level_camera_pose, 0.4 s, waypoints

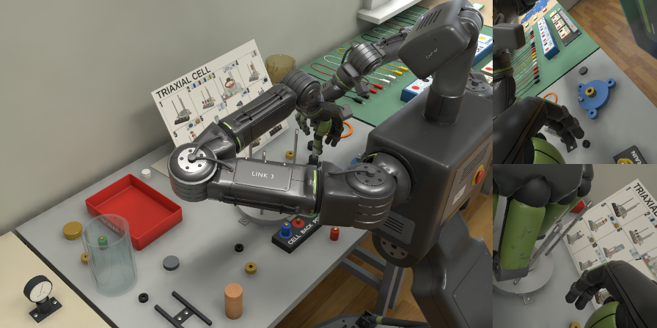R 192 795 1168, 2 100 0, -100 2 1, 33, tips 15 23 124, 24 71 125, 7 71 125, -10 40 66, -21 39 59. L 195 752 1036, 0 100 0, -64 0 -77, 33, tips 15 -23 124, 24 -71 125, 6 -71 125, -10 -40 65, -21 -39 60. Base. Camera 965, 0 62 79, 100 -1 0
R548699542502600500400502501033t500500500i500500500m500500500r500500500l500500500 L549688509500600500436500423033t500500500i500500500m500500500r500500500l500500500 B500500500

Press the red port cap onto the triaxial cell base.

R551708520503600500412502452033r500500499 L529678509500600500461500408033t500501500r500500501l500500499 B499500500
